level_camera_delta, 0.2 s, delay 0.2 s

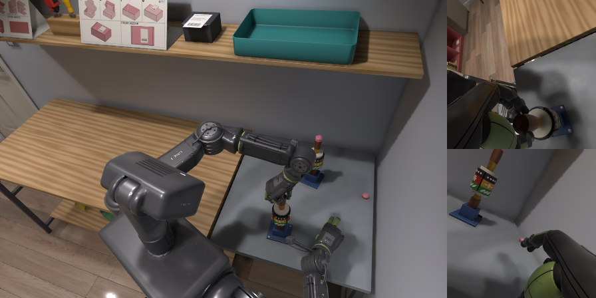R 277 1058 539, 22 86 47, 60 -49 63, 96, tips 15 -12 123, 24 106 124, 6 106 125, -10 40 66, -21 39 59. L 112 878 587, 25 97 -2, 97 -26 -5, 25, tips 15 -29 124, 24 -68 125, 6 -69 125, -10 -43 56, -22 -42 51. Base. Camera 1889, -8 72 69, 99 11 0

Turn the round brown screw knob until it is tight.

R500500500500500500500t500500499i500500500m500500500r500500499l500500500 L501500500500490499487t500500500i500499500r500501500l501501500 B500500500
